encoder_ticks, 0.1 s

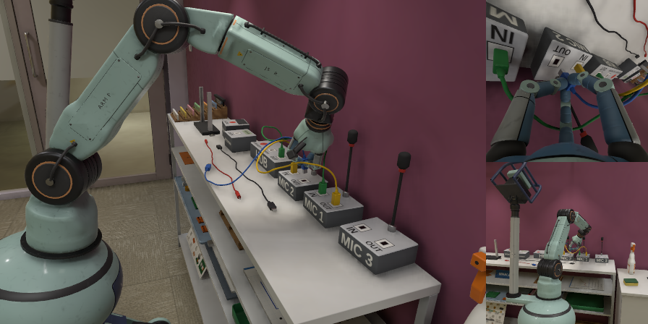R joints 17 22 84 41 71 -124, 537 -17 107, 14 55 -82, -5 83 55, 7, tips 0 -8 142, 13 2 145, -13 4 145. Torso joints 156. Base. Camera 113 -781 424, 29 89 -35, 95 -31 0
2246,2300,3003,2510,2852,633,7,0,-8,142,13,2,145,-13,4,145,156,0,0,2048

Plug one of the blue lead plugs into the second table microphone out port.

2246,2300,3002,2510,2852,634,0,0,-4,140,-3,-2,137,1,0,138,156,0,0,2048
